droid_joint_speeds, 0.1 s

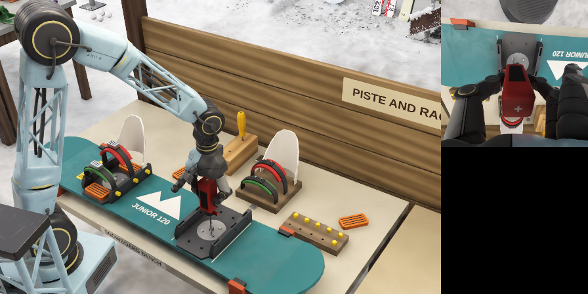R joints 32 11 -10 128 5 43 -119, 417 -292 221, 0 5 -100, 28 96 4, 34, tips 0 -28 174, 30 106 172, 0 30 177, -30 95 176. Torso joints 545. Base. Camera -652 -810 1239, 75 33 -58, 36 -93 -6

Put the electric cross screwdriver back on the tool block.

[-0.01, -0.01, 0.00, 0.01, 0.00, 0.00, 0.01, 0.87, 0.000, 0.000, 0.000, 0.000, 0.000, 0.000, 0.000, 0.000, 0.000, 0.000, 0.000, 0.000, 0.000, 0.000, 0.000, 0.00]
